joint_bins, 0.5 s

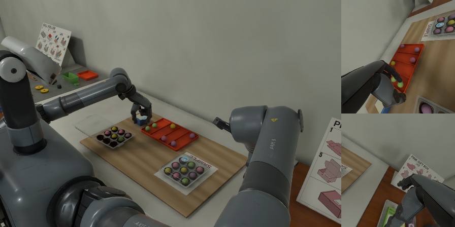R joints 55 118 -42 117 -82 61 -146, 481 -326 242, -1 0 -100, 99 -13 -1, 96, tips 17 -13 122, 29 106 123, 6 107 125, -18 107 121. L joints 28 62 -16 105 69 -78 1, 592 323 80, -11 8 -99, -86 49 13, 17, tips 17 -23 124, 25 -69 125, 6 -44 74, -13 -40 66. Torso joints 536. Camera -87 -590 750, 60 63 -49, 72 -69 -1

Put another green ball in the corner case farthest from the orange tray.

128 128 128 128 128 128 128 255 128 128 128 128 128 128 128 128 128 128 128 128 162 109 101 87 121 121 113 43 128 128 128 128 128 128 128 128 128 128 128 128 128
